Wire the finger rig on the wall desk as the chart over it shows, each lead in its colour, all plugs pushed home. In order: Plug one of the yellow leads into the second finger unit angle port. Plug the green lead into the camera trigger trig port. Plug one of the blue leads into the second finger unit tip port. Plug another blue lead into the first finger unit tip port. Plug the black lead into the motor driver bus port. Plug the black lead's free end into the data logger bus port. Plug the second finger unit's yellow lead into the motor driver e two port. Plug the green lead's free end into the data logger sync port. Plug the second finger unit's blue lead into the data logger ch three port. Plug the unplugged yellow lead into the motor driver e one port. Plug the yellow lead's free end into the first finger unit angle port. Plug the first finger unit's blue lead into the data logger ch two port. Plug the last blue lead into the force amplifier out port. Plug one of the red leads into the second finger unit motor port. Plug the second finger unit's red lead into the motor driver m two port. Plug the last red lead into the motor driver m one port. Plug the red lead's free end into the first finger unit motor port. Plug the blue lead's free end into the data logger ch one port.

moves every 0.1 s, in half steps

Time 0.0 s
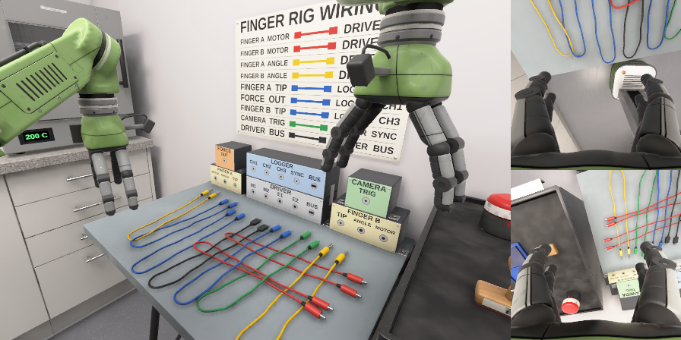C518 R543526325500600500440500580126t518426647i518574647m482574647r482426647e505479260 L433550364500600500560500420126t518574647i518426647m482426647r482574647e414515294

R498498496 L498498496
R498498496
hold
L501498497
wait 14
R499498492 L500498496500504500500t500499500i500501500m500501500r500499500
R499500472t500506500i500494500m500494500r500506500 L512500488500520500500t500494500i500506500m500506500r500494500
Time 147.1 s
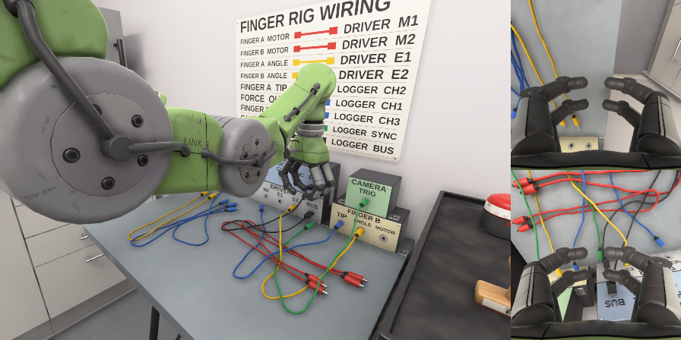C518 R533565389499600501437499578020t518482630i518518630m482518631r482482631e492521326 L427576436500600500424500565021t518518631i518481630m482482631r482518631e397530367

R505588485
R500576494
R499562496
R499550496
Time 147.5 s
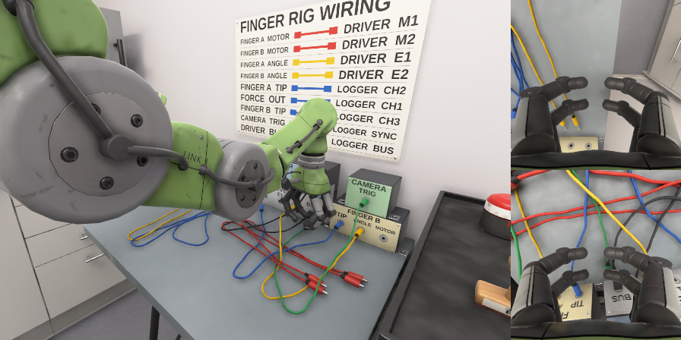C518 R534581387499600499438500578020t518482630i518518630m482518631r482482631e491527324 L427576436500600500424500565021t518518631i518481630m482482631r482518631e397530367

R499530496
hold
hold
hold
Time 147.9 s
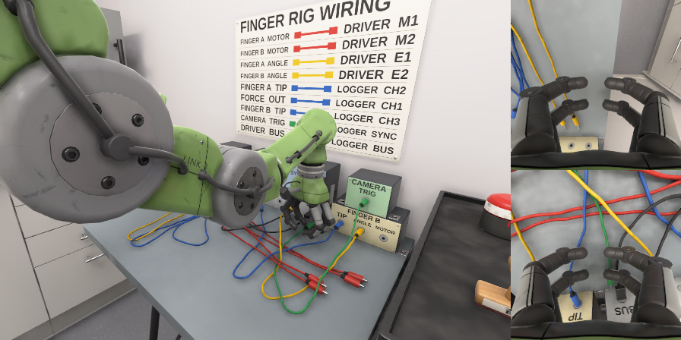C518 R534585387500600500438500578020t518482630i518518630m482518631r482482631e491528323 L427576436500600500424500565021t518518631i518481630m482482631r482518631e397530367

hold
R499498498
hold
R496496498
hold
R499498498
hold
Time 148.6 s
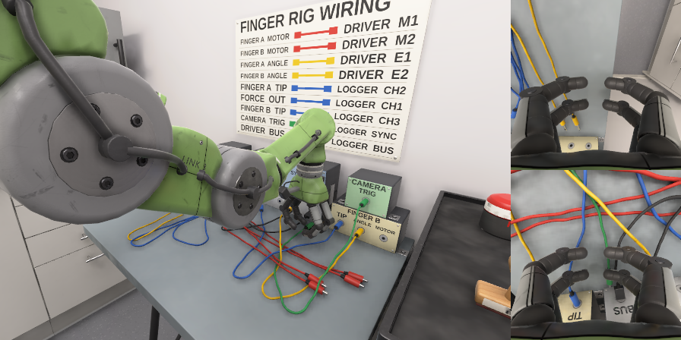C518 R533585387500600500438500578020t519482630i518518630m482518631r482482631e491529323 L427576436500600500424500565021t518518631i518481630m482482631r482518631e397530367

R497498497500498503500
R487498490492486509500
R474498482484472519500
R465500477475460524500
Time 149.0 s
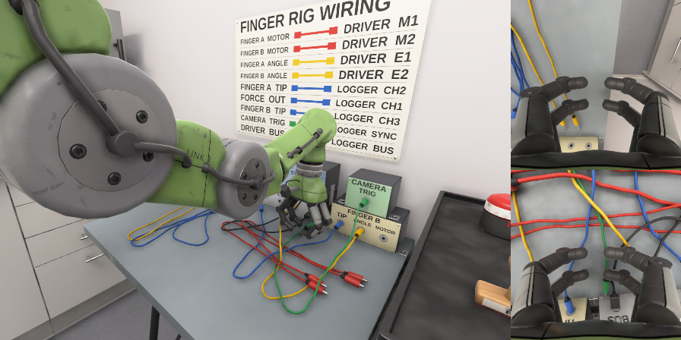C518 R531585385494600494431500572020t519482630i518518630m482518631r482482631e492526325 L427576436500600500424500565021t518518631i518481630m482482631r482518631e397530367

R463504479473458523500
R471510485480468517500
R485518492488484510500
R493522495494494505500
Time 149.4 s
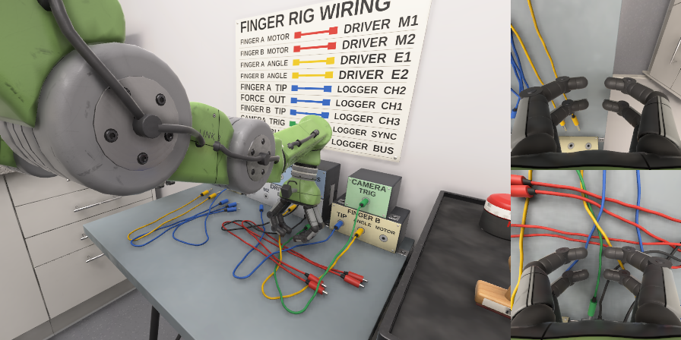C518 R525588382484596477416499555020t519482630i518518630m482518630r482482631e494521331 L427576436500600500424500565021t518518631i518481630m482482631r482518631e397530367

R496522498497498503500t500502500i500498500m500497500r500503500
R497514497t500504500i500495500m500495500r500505500
R497506497500500500500t500504500r500505500
Rt500504500i500495500m500495500r500505500
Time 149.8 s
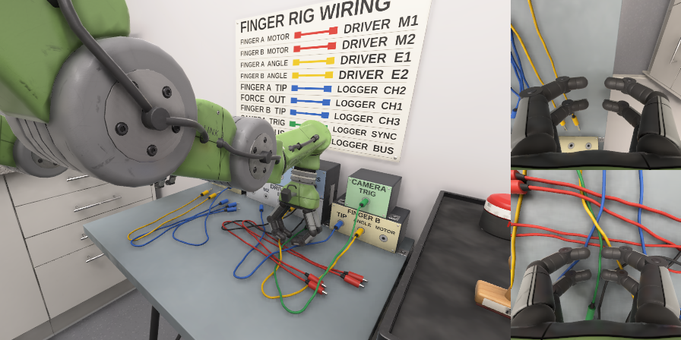C518 R525590382484596476416499554012t519486630i518514630m482515630r482486630e494520332 L427576436500600500424500565021t518518631i518481630m482482631r482518631e397530367

Rt500503500i500495500m500495500r500505500
Rt500503500i500495500r500504500
Rt500503500i500495500m500496500r500504500
R500502494t500504500i500495500m500496500r500504500
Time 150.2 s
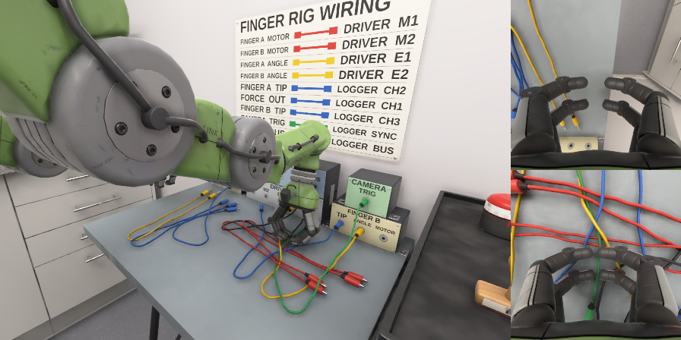C518 R524590383484596476416499554003t519490631i518509630m482511630r482491630e494521332 L427576436500600500424500565021t518518631i518481630m482482631r482518631e397530367

Rt500504500i500495500m500496501r500504501
Rt500504500i500495500m500496500r500504500
Rt500504500i500495500m500495500r500504500
Rt500505500i500495500m500495500r500505500
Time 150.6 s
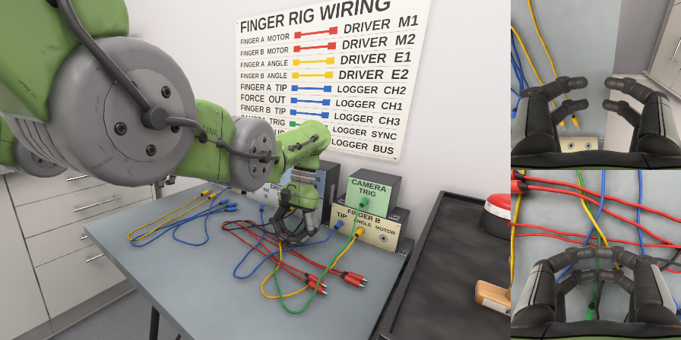C518 R524590383484596476416499554000t519493632i518505632m482509631r482494631e494520332 L427576436500600500424500565021t518518631i518481630m482482631r482518631e397530367

Rt500505499i500494499m500499500r500505500
Rt500506498r500506499
Rt500503497i500494496m500495498r500504498
Rt500509493i500485490m500486492r500512492
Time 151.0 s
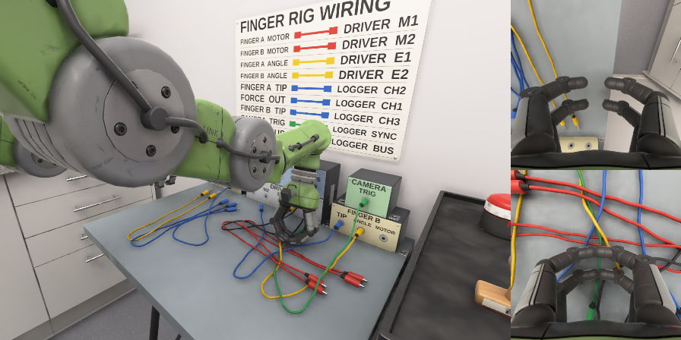C518 R525590382484596476416499554000t519494632i518505633m482510631r482496631e495520332 L427576436500600500424500565021t518518631i518481630m482482631r482518631e397530367

Rt500515488i500476481m500477485r500520484
Rt500519484i500472475m500471478r500526477
Rt500519484i500472475
hold
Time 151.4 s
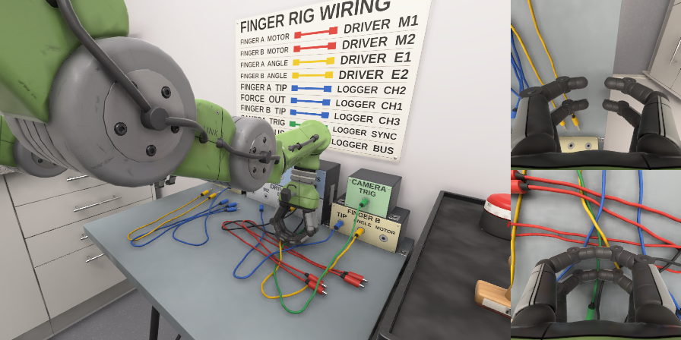C518 R525590382484596476416499554000t519495631i518504631m482509631r482496631e494520332 L427576436500600500424500565021t518518631i518481630m482482631r482518631e397530367

R498500486497502500500t500518485
R494492474497506500500
R486488462497510500500
R481488456499514498500
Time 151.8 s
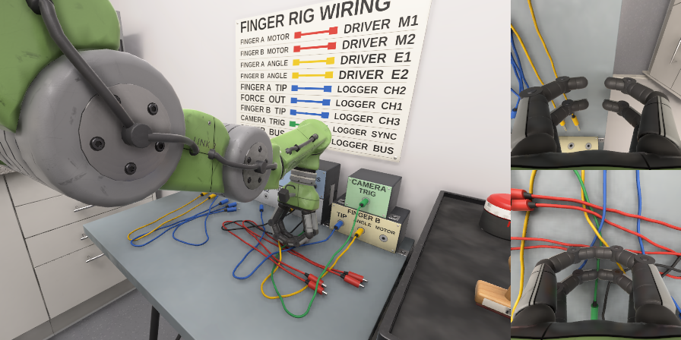C518 R523589378483595476419500558000t519495631i518504631m482509631r482496631e493522328 L427576436500600500424500565021t518518631i518481630m482482631r482518631e397530367

R476492457497514500500
R473496462498512501500
R479498476498510501500
hold
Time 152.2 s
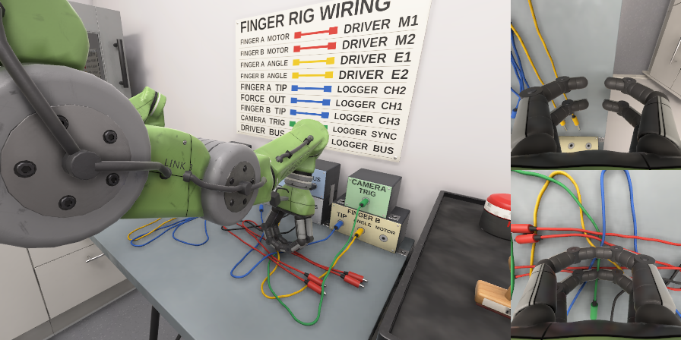C518 R519588371481595477423500564000t519495631i518504631m482509631r482496631e489526321 L427576436500600500424500565021t518518631i518481630m482482631r482518631e397530367

R497498497
hold
hold
hold
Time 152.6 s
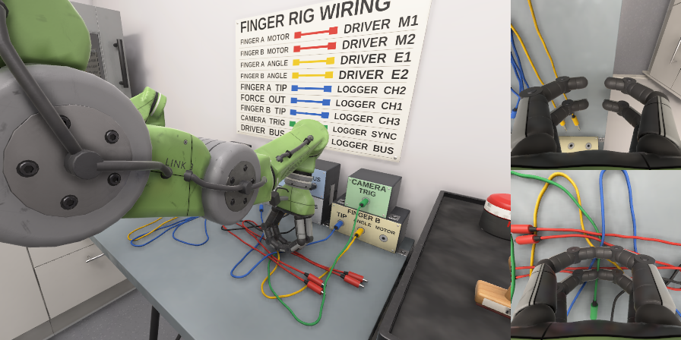C518 R519588371481595476424501565000t519495631i518504631m482509631r482496631e489526321 L427576436500600500424500565021t518518631i518481630m482482631r482518631e397530367

hold
hold
hold
hold
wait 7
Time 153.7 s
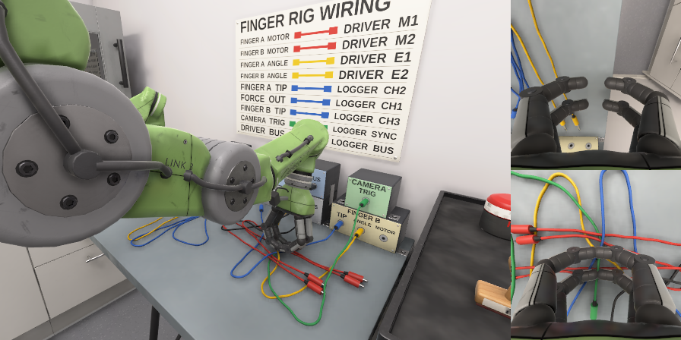C518 R519588371481595476424501565000t519495631i518504631m482509631r482496631e489526321 L427576436500600500424500565021t518518631i518481630m482482631r482518631e397530367

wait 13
Rt500512490i500480483m500479484r500519484
Rt500499497i500497494m500494494r500502494
Rt500488501i500511499m500507499r500488499
Rt500487502i500514500m500510500r500486500
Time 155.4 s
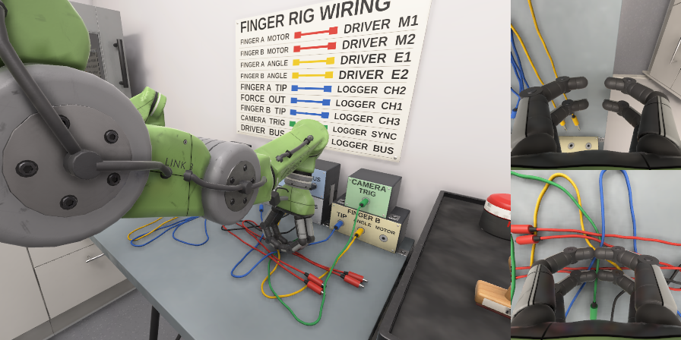C518 R519588371481595476424501565000t519492629i518506629m482509629r482493629e489526321 L427576436500600500424500565021t518518631i518481630m482482631r482518631e397530367

Rm500512501r500486501
Rt500496500i500507501m500507501r500493501
Rm500502500r500498500
hold
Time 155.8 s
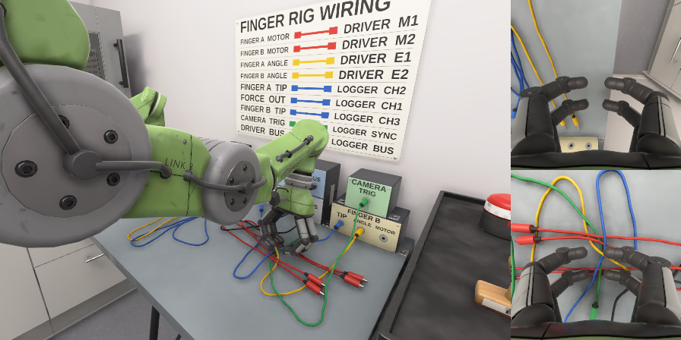C518 R518588371481595476424501565020t519482631i518518631m482519630r482481630e489526321 L427576436500600500424500565021t518518631i518481630m482482631r482518631e397530367

Rm500500501
R500496500502500499500m500500501
R505484503511500491500r500501501
R512470511521504482500
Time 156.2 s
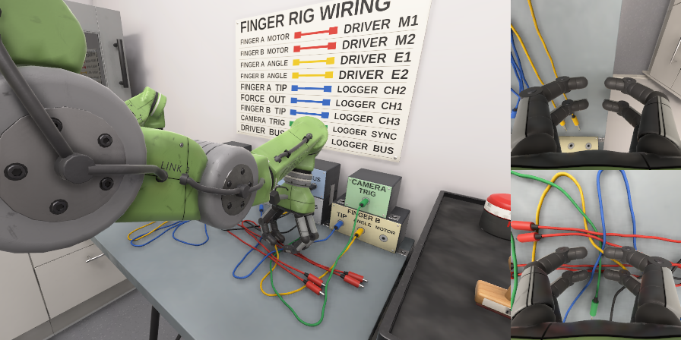C518 R520586372485597481424501565020t519482631i518518631m482519631r482481631e488527320 L427576436500600500424500565021t518518631i518481630m482482631r482518631e397530367

R526474525529510475500r500501500
R542490540529516473500
R547506546522512479500
R542512546512508490500
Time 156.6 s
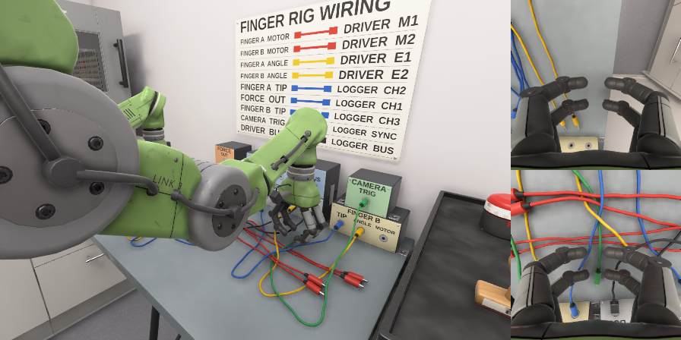C518 R527584380498600497429501571020t519482631i518518631m482519631r482482630e486532317 L427576436500600500424500565021t518518631i518481630m482482631r482518631e397530367

R525508529
R509502511503500497500
hold
hold
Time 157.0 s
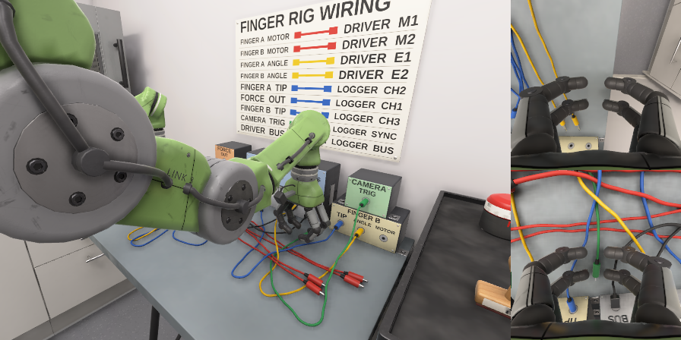C518 R530586384500600500430500572020t519482631i518518631m482519631r482482630e488531319 L427576436500600500424500565021t518518631i518481630m482482631r482518631e397530367

hold
hold
hold
R502502499
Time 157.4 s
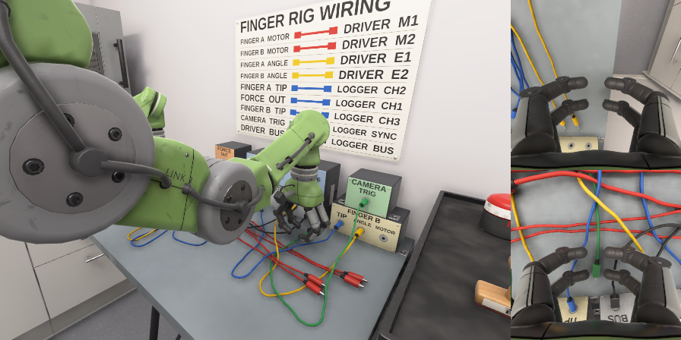C518 R530586384500600500430500572020t519482631i518518631m482519631r482482630e488531319 L427576436500600500424500565021t518518631i518481630m482482631r482518631e397530367

hold
hold
hold
R498498507500520500500
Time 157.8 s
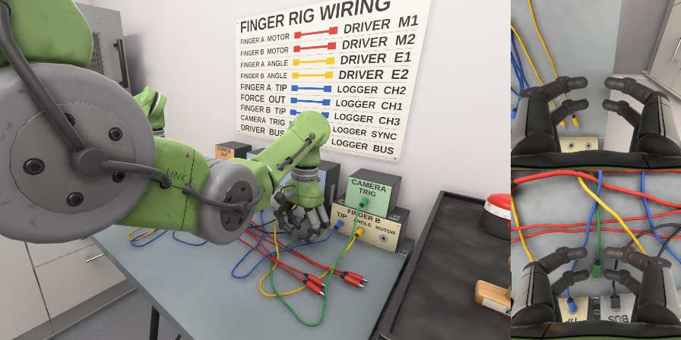C518 R530586384500600500431500572020t519482631i518518631m482519631r482482630e488531319 L427576436500600500424500565021t518518631i518481630m482482631r482518631e397530367

R499500514500536500500
R499506511500530500500
R501512504
R500522497501500502500
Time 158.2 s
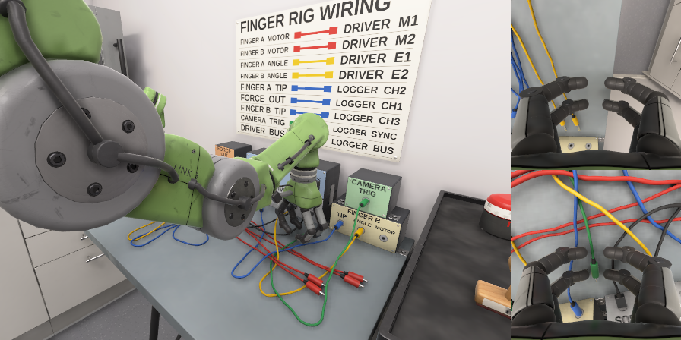C518 R530588386500600500444500583020t519482631i518518631m482519631r482482630e488531321 L427576436500600500424500565021t518518631i518481630m482482631r482518631e397530367

R500528494501496502500
R500522494m500499499
hold
hold
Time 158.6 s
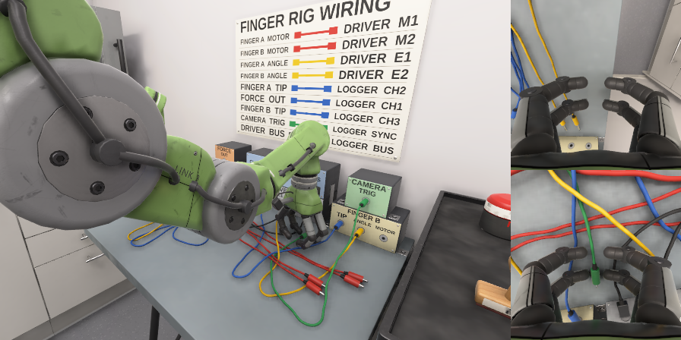C518 R530591386499600500443500582020t519482631i518518631m482518630r482482630e489532321 L427576436500600500424500565021t518518631i518481630m482482631r482518631e397530367

hold
R499502496499494498500
R500506494499492498500t499503500i500497500m500498501r500503500
R500506494500494500500t499505500i500495500m500496501r500505500
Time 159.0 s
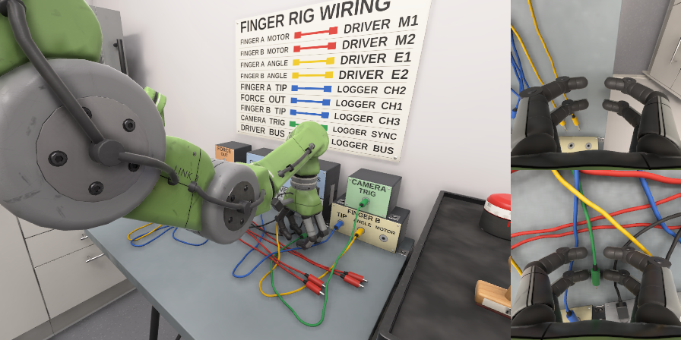C518 R530592385500600500440500580018t518483631i518517631m482517630r482483630e488532321 L427576436500600500424500565021t518518631i518481630m482482631r482518631e397530367

hold
R500504497500498500500t500504500i500495500m500495500r500505500
Rt500503500i500495500m500495500r500505500
Rt500503500i500495500m500495500r500505500
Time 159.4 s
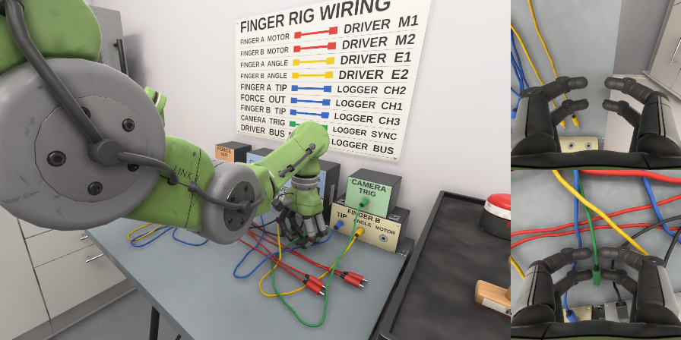C518 R531592385500600500439500579007t518488631i518511631m482514631r482488631e489532321 L427576436500600500424500565021t518518631i518481630m482482631r482518631e397530367

Rt500503500i500495500m500501500r500499500
Rt500504500i500495500
Rt500504500i500495500
Rt500504500i500495500
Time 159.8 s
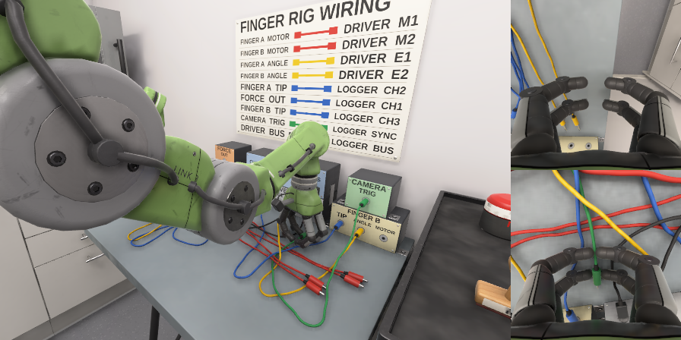C518 R531592386500600500439500579001t518491631i518507631m482515631r482487631e489532321 L427576436500600500424500565021t518518631i518481630m482482631r482518631e397530367

Rt500499500i500494500
hold
Rt500504497i500493496m500494497r500506497
Rt500512492i500485488m500484491r500517490
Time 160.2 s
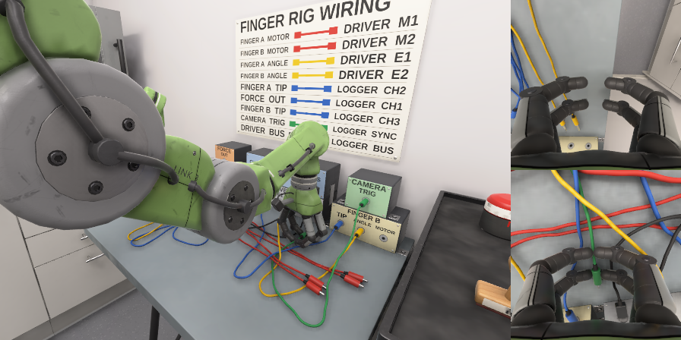C518 R531592386500600500439500579000t518490631i518505631m482513630r482488630e489532321 L427576436500600500424500565021t518518631i518481630m482482631r482518631e397530367

Rt500518487i500477479m500476483r500525482
Rt500519486i500475478m500476482r500525481
Rt500517488i500476480m500476484r500524483
hold
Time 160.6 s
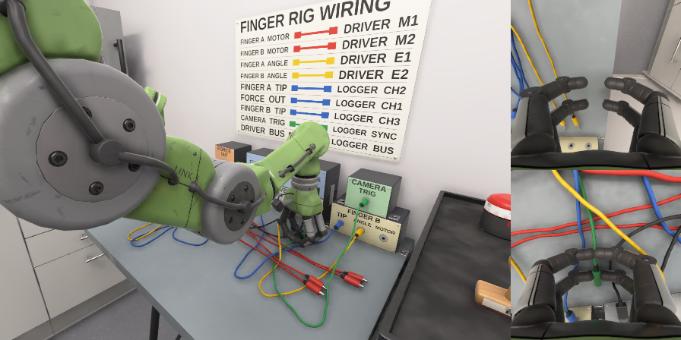C518 R531592386500600500439500579000t518493629i518504629m482512628r482490628e489532321 L427576436500600500424500565021t518518631i518481630m482482631r482518631e397530367

hold
R499482496
R499462496
R499446498
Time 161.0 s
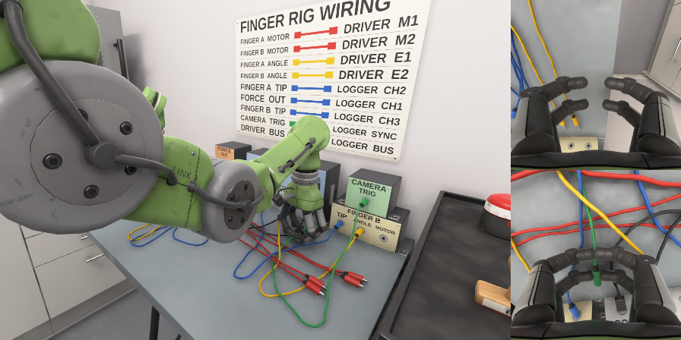C518 R531587385500600500439500579000t518493629i518504629m482512628r482490628e488532320 L427576436500600500424500565021t518518631i518481630m482482631r482518631e397530367

R497436500t501516488
R494420502500498500500
R490404506500496500500
R480400514500492500500
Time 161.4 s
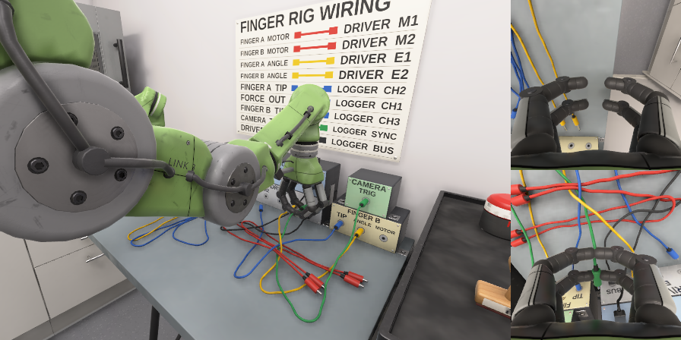C518 R529570386501600501437500578000t519493629i518504629m482512628r482490628e489527322 L427576436500600500424500565021t518518631i518481630m482482631r482518631e397530367

R465410524498488501500t500516488
R443446541498480501500
R429488555497472500500
R453518556497478500500e487488537
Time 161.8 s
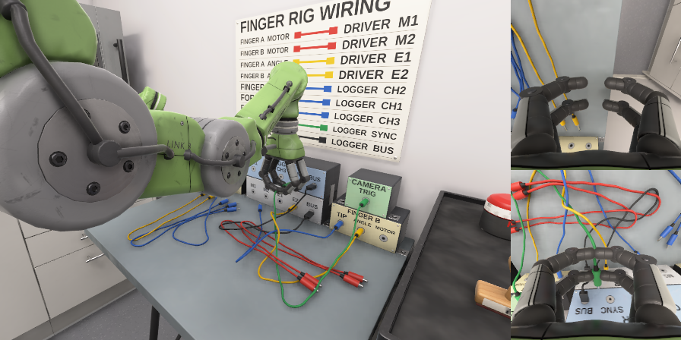C518 R518563395501600499426501567000t518493629i518505629m482512628r482490628e486521327 L427576436500600500424500565021t518518631i518481630m482482631r482518631e397530367

R492526552500488500500e504484536
R522520544i500475480e518484537 Le501500502
R530510535
R522500520503500500500
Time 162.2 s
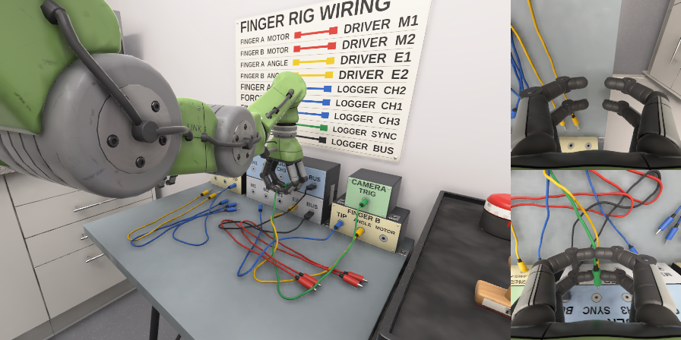C518 R520566404500600499424501565000t518493629i518505629m482512628r482490628e488517335 L427576436500600500424500565021t518518631i518481630m482482631r482518631e397530367

hold
hold
hold
hold
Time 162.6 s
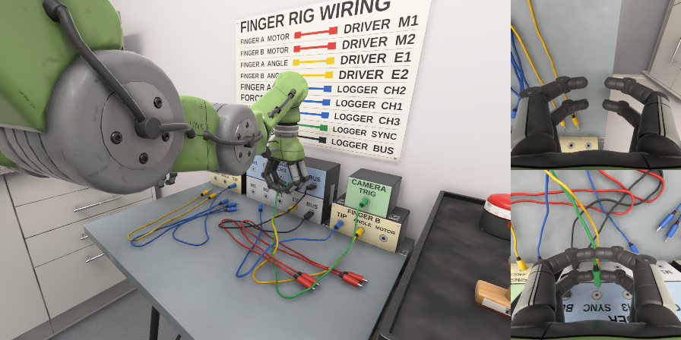C518 R521566405500600500424501565000t518493629i518505630m482512628r482490628e489517336 L427576436500600500424500565021t518518631i518481630m482482631r482518631e397530367

hold
hold
R502498499
R503496500
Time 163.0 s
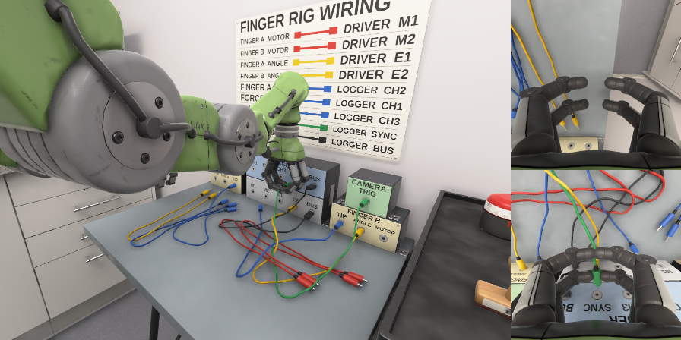C518 R522566405500600500424500565000t518493629i518504630m482512628r482490628e489517336 L427576436500600500424500565021t518518631i518481630m482482631r482518631e397530367

R507496502
R510496502503500500500
R511496504
R510498505
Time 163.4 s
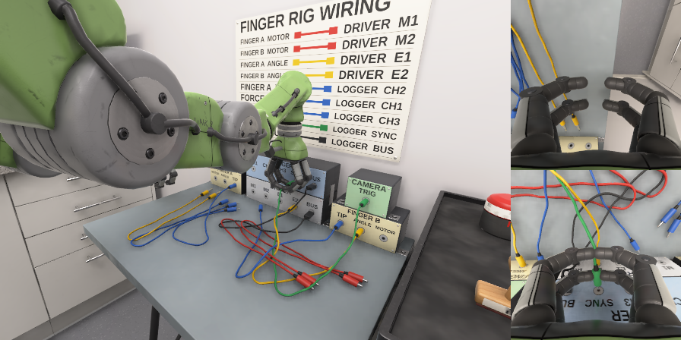C518 R524566406500600501424500565000t518493629i518504630m482512628r482490628e490516337 L427576436500600500424500565021t518518631i518481630m482482631r482518631e397530367

R508502506
R505502506
R506498508
R506496508
